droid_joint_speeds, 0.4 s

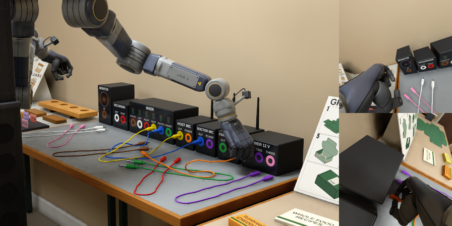R joints -19 58 101 71 -66 -49 40, 503 -414 33, 21 28 -94, -4 -95 -30, 1, tips 18 35 106, 19 56 107, 7 45 63, -10 43 56, -22 42 51. L joints 92 7 -34 120 37 -90 -20, 356 420 213, 21 -13 -97, -92 -36 -15, 12, tips 17 -28 106, 17 -66 108, 6 -43 74, -10 -40 66, -21 -39 60. Torso joints 681. Base. Camera -682 -1476 504, 63 75 -20, 76 -64 0

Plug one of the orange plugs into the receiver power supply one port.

[0.08, 0.07, -0.05, -0.21, -0.34, -0.05, 0.45, 1.00, 0.000, 0.000, 0.000, 0.000, 0.000, 0.000, 0.000, 0.000, 0.000, 0.000, 0.000, 0.000, 0.000, 0.000, 0.000, 0.00, 0.00, 0.00, 0.00, 0.00, 0.00, 0.01, 0.88, 0.000, 0.000, 0.000, 0.000, 0.000, 0.000, 0.000, 0.000, 0.000, 0.000, 0.000, 0.000, 0.000, 0.000, 0.000, 0.000, 0.000, 0.000, 0.000]
